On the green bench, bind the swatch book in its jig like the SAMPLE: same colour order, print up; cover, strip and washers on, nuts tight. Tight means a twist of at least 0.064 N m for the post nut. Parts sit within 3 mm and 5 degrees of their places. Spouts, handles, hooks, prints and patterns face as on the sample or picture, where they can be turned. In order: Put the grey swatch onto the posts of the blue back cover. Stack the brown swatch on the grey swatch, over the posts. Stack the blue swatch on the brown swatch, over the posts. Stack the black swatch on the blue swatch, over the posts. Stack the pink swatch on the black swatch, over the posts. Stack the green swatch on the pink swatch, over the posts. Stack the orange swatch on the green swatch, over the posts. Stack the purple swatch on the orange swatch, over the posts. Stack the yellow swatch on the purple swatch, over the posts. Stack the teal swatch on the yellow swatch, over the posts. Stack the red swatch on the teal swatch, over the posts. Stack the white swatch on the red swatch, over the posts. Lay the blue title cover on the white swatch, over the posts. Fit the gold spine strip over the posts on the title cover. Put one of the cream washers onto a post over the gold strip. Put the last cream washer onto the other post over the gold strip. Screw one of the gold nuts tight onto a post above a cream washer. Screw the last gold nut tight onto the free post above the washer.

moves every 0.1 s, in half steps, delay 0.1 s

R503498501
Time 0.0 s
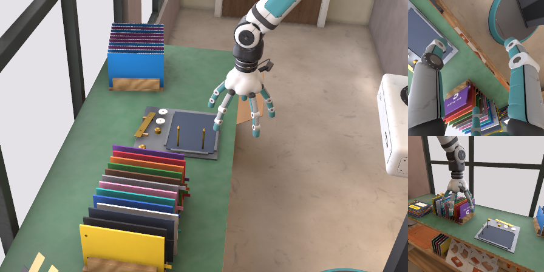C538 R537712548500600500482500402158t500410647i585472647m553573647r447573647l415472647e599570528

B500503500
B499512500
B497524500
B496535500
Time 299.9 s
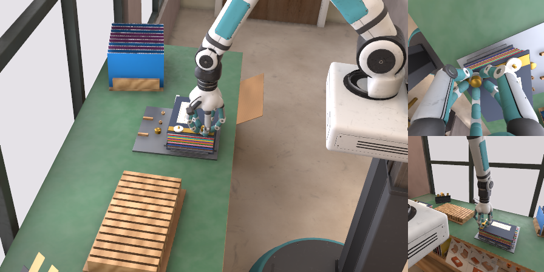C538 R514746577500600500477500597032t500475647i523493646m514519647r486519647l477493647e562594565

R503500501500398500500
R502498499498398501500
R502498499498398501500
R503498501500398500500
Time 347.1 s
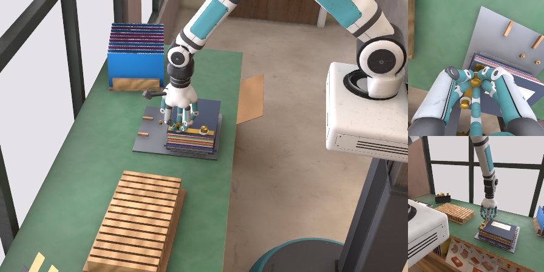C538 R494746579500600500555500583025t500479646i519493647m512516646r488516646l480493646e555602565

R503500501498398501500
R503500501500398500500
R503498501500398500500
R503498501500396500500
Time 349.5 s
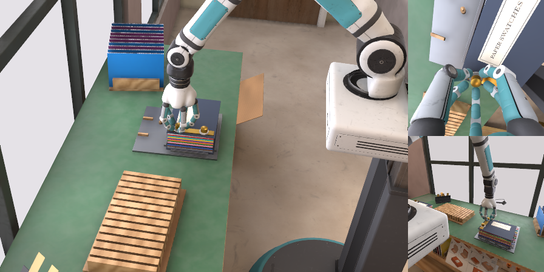C538 R494746579500600501583501444032t500476646i523492647m514519647r486519647l477493646e555602565

R501498502500490500500
hold
hold
hold
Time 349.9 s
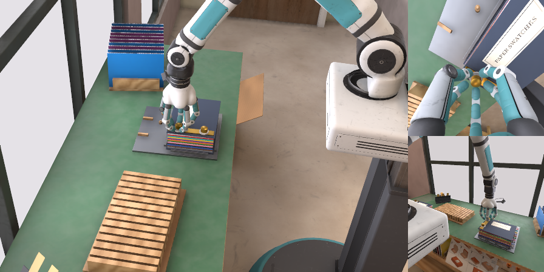C538 R494745579500600501591500458032t500476646i523492647m514519647r486519647l477493646e555602565

hold
R503500501
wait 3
R503498501500502500500t500502500i497501500m498498500r502498500l502500501
R503498501500504500500t500505500i495502500m497496500r503496500l504501501
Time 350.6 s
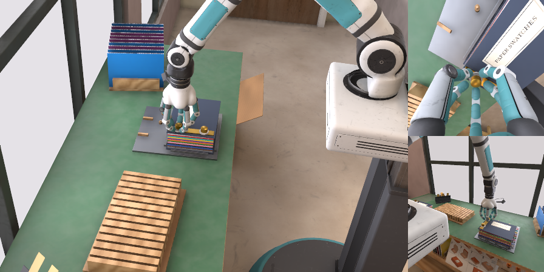C538 R494746579500600501591500458032t500476646i523492647m514519647r486519647l477493646e555602565

R503498501500508500500i495502500m497496500r503496500l504501500
R503498501500516500500t500505500i495502500m497495500r503496500l506502500
R503498501500538500500i498501500m499498500l503501500
R501498502501564502500t500503498i494502497m497495497r503496497l506502497
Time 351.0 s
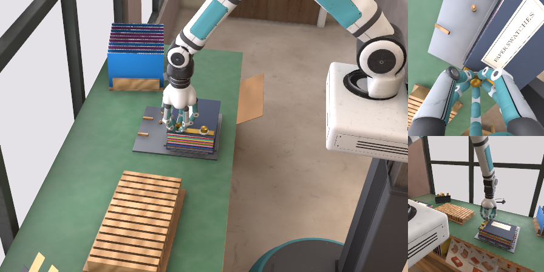C538 R494746579500600501587500451022t500481647i518494647m511515647r489515647l481494647e555602565

R503500501501586502500t500506497i490503495m494492495r506492495l510503495
R503498501500598500500t500509495i487504492m491489492r508489492l514504492
R501498502500604500500i488504493r507490494l513504493
R501496502500604500500m492491494
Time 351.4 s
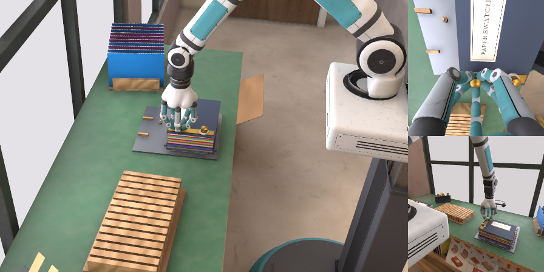C538 R494746579500600501545501411017t500483646i515495646m510513646r491513646l484495646e555602565

R503496501500604500500
R503496501500606500500
R503496501500606500500m491491493
R503496501500606500500
